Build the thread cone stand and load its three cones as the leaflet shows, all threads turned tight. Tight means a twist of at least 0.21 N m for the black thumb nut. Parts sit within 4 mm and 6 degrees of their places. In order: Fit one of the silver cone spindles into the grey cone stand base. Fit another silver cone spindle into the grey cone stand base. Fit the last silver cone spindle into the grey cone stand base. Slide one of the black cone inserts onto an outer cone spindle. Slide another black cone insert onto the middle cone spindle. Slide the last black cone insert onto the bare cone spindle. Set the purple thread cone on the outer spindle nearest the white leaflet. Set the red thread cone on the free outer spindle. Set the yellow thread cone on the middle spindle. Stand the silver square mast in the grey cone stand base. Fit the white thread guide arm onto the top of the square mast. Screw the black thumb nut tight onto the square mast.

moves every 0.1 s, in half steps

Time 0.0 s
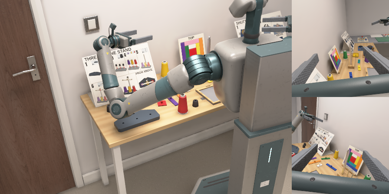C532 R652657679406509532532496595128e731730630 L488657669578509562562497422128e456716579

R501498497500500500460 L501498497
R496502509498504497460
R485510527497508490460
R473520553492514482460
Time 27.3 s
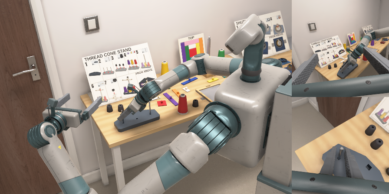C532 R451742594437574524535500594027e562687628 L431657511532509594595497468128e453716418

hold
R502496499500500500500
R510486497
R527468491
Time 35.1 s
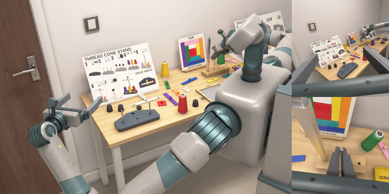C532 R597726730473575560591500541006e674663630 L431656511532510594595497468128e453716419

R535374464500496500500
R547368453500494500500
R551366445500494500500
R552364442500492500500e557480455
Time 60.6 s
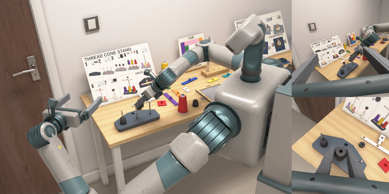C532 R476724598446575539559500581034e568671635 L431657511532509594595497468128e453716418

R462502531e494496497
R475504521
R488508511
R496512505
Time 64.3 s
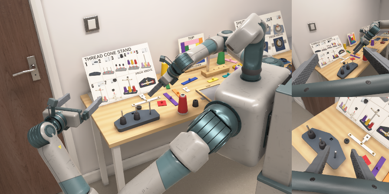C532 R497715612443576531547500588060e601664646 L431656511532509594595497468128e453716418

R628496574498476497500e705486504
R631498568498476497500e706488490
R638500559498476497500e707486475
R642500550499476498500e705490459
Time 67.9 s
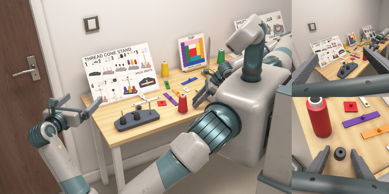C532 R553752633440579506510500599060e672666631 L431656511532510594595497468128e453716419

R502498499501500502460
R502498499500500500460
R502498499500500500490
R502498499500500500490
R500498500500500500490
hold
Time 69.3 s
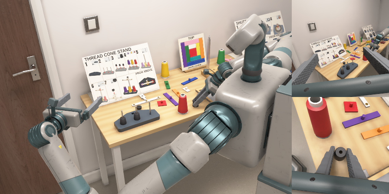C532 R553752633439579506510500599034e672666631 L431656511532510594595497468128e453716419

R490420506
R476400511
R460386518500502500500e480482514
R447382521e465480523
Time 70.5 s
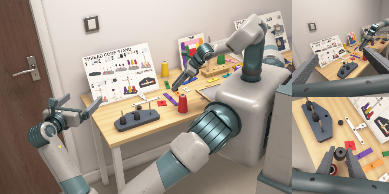C532 R521720625440580511517500598034e642661644 L431657511532510594595497468128e453716419

R396512407501508502500
R403512411501508502500
R418510425499508503500
R436508440e391514498
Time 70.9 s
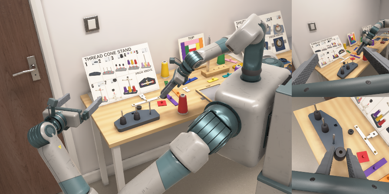C532 R507722613441579513521499598034e618665647 L431657511532510594595497468128e453716418

R460504463
R481502479500502500500
hold
hold
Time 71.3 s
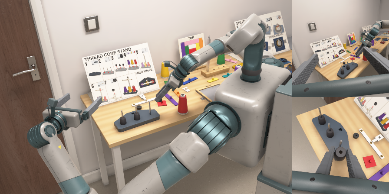C532 R500723607440579514523500597034e609665647 L431657511532509594595497468128e453716418

hold
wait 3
R504498500
hold
hold
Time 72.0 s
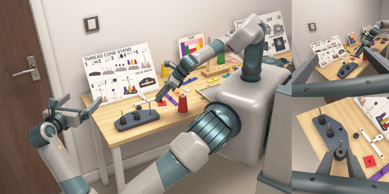C532 R500723607441579515523500597034e609665647 L431657511532509594595497468128e453716418

R489500504
R471500510
R452500514
R444500516
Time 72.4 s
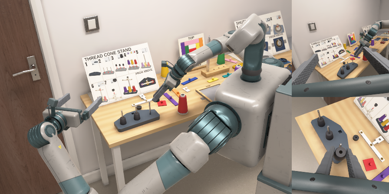C532 R496724608441579514523500597034e606665647 L431657511532509594595497468128e453716418

R443500514
R451500512
R468504509
R484506505
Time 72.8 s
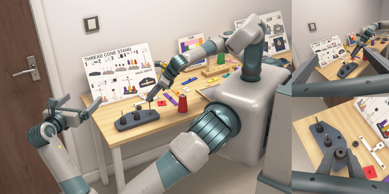C532 R488724610441579514523500597034e600666646 L431657511532509594595497468128e453716418

R497510502
R500514500
R502526499e500514500
R502540499e500516500
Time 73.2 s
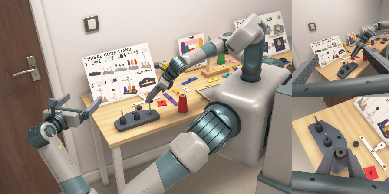C532 R488727610441579515523500597034e600668646 L431657511532509594595497468128e453716418

R502560499e498534497
R504576500e500542496
R504582500
R504578500
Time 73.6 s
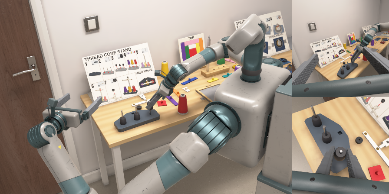C532 R488737610441579514523500597034e600673645 L431657511532509594595497468128e453716418

R503566498
R503552498
R502532499
hold
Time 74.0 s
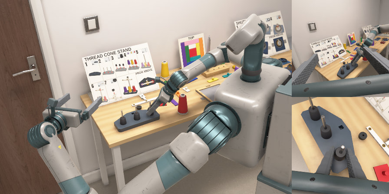C532 R488746610441579514523500597034e600679644 L431657511532509594595497468128e453716418

hold
hold
R503502501500500500519
hold
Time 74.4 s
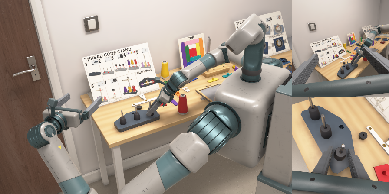C532 R488747610441579514523500597053e600679644 L431657511532509594595497468128e453716418

hold
hold
R506494499
R517478497
R533458493
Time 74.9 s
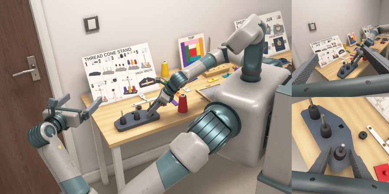C532 R489746610441579514523500597053e600679644 L431657511532509594595497468128e453716418

R551436496500502500500e539462512
R566424503498506501500e554452513
R583424528500514500500
R593430553498522501500
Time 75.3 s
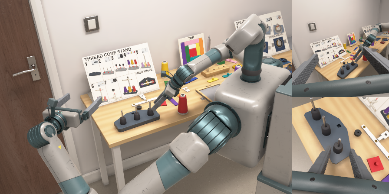C532 R497736610441579516526500597053e608673646 L431657511532509594595497468128e453716418

R603434575500528500500
R607436586500532500500e617460502
R611436593500534500500e617456495
R611436593500534500500e619460490
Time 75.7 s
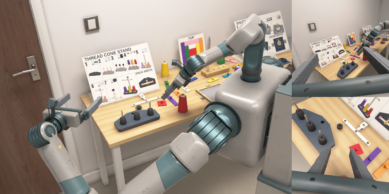C532 R513726622444579525540500591053e625667646 L431656511532509594595497468128e453716418

R612436595501534502500e619462482
R612436595501534502500e613466476
R614436594501536502500e613468472
R616438593500536500500
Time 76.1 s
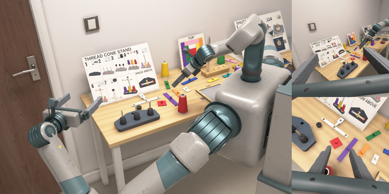C532 R528718635448578534554500584053e644661643 L431657511532509594595497468128e453717419

R617444592500536500500
R622450592503536501500
R627462589503538501500
R632470586503538501526
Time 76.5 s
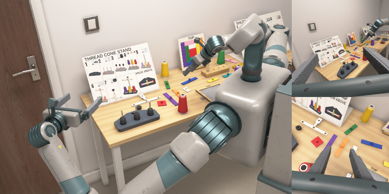C532 R545710649454578543569501572053e662659637 L431656511532509594595497468128e453716419

R638484580502540499500
R641496576502540499500
R644510570502540499500
R646520566503538501500
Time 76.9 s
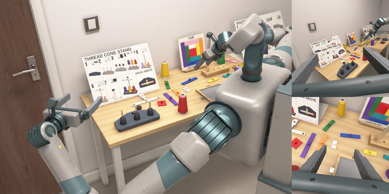C532 R569708663466577553584500554079e677658628 L431656511532509594595497468128e453716419

R645528560503538501500e588500433
R646536557503536501500e582504430 Le498502504
R646540554502538499500
R645540553503538501500
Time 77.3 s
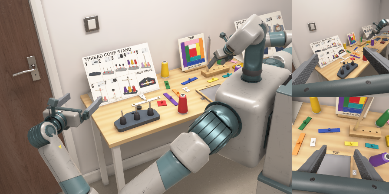C532 R591713673476577560593500537079e691658617 L431656511532510594595497468128e453717419

R646542550500538500500
R646542550502536499500
R643540549502536499500e547498445
R635538547502534499500e539498452
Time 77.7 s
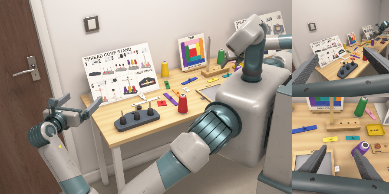C532 R613719681488576563598500518079e700657607 L431656511532510594595497468128e453717419

R615532540503530501500e531502461
R592524532503524501500
R561516518
R533508509
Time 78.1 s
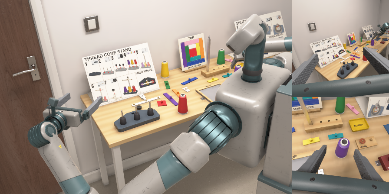C532 R629724686497576565600500504079e704658602 L431656511532510594595497468128e453716419

hold
hold
hold
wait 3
R498496497
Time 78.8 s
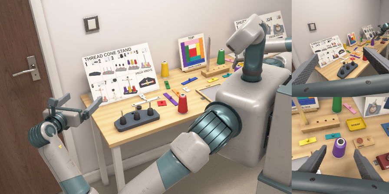C532 R630725687498576565600500503079e704658601 L431656511532510594595497468128e453717419

hold
hold
hold
hold
R500516516
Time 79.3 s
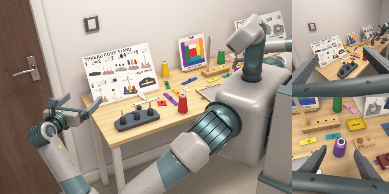C532 R630724687498576565600500503079e704657601 L431656511532510594595497468128e453717419

R498538533
R499564554497502499500
R498580565
R499576563
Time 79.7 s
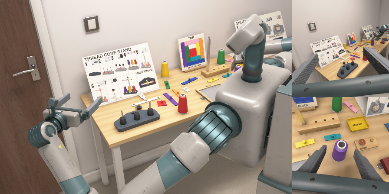C532 R629732693498576565600500503079e700658606 L431656511532510594595497468128e453717419

R499562551
R500538532
R502518515
hold
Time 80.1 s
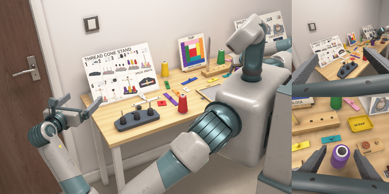C532 R629740700499576564600500502079e696659612 L431656511532510594595497468128e453717419

R503500501502500499460
R502498499502500499460
R500498500500500500460
R499498498500500500490
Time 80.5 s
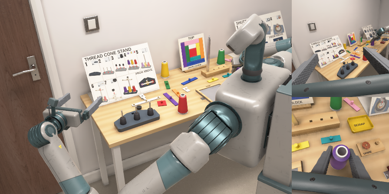C532 R630741701499576565600500502046e696659612 L431656511532510594595497468128e453717419

R499498498500500500490
R501498497501500502490
hold
hold
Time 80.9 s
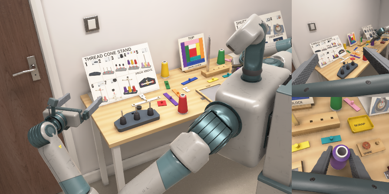C532 R629741701498576565600500502046e696659612 L431656511532510594595497468128e453717419

R502498499500500500500
hold
hold
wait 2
R501474497
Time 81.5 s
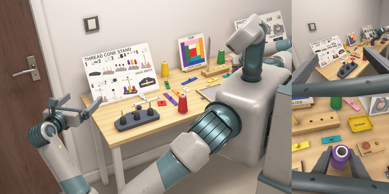C532 R629741701499576565600500502046e696659612 L431656511532510594595497468128e453717419

R498450497
R484428488500496500500
R466418478500492500500
R441414462500488500500e503502498
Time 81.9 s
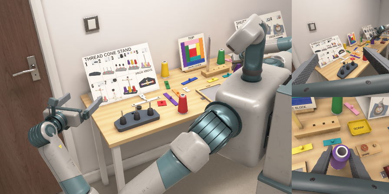C532 R628732699497576565600500504046e697658610 L431656511532510594595497468128e453717419

R422410448500484500500e496504505
R408406440500482500500e489506513
R402402434500480500500
R397404433500480500500
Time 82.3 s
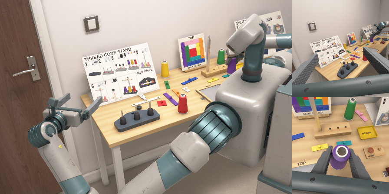C532 R615719692492576564599500512046e696659611 L431656511532510594595497468128e453716419

R395410429500478500500
R389418428500478500500
R385426425500476500500
R381434421500476500500
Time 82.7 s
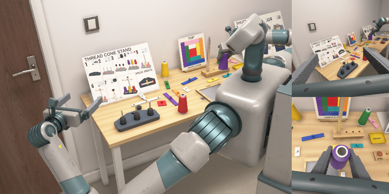C532 R598706681485576563597500524046e691658617 L431656511532510594595497468128e453716419

R377444418500476500500
R373458416500474500500
R372468414500474500500
R371480415500474500500
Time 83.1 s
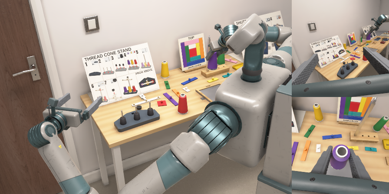C532 R579699669477576560593500537046e679657627 L431656511532510594595497468128e453716419

R371488412500474500500e392492564
R370492413501474502500e386488563
R369494412501474502500
R369496412500474500500
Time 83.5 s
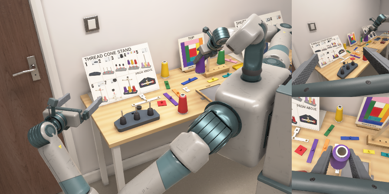C532 R559697656469576557587500549046e662656637 L431657511532510594595497468128e453716419

R370498411500472500500
R370498411500472500500
R370498411498472501500e359488535
R370498411498472501500e357490529
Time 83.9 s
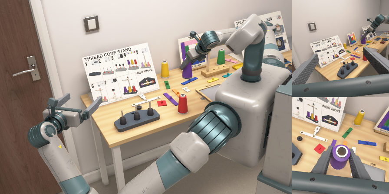C532 R539697643461576552580499561046e641655644 L431656511532510594595497468128e453716419

R370498411498474501500e352488520
R370500411500474500500e351492514
R371500412501474502500e356496507
R371502412501472502500e361498499
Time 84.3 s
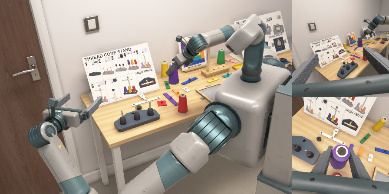C532 R518697629455576546570499571046e618653647 L431657511532510594595497468128e453717419

R373506411501472502500e364504493
R373512411500472500500e365506485
R373516411498474501500e365514478
R374522413498474501500e371514473
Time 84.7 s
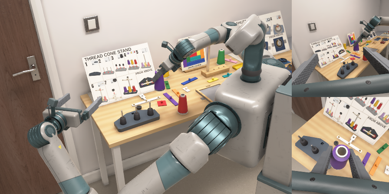C532 R498699616449576539560499580046e597653645 L431657511532510594595497468128e453717419

R374526413499474503500e379520470
R377532414501474502500e380524463
R377534414501474502500e385526460
R382538415501474502500e393528458
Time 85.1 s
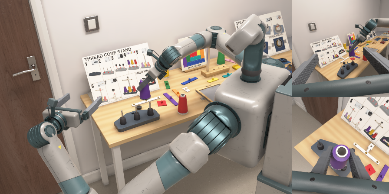C532 R479704603444577532548499587046e578656640 L431657511532509594595497468128e453717419

R388538421499476503500
R407534434499480503500
R426526448499484503500
R453514467
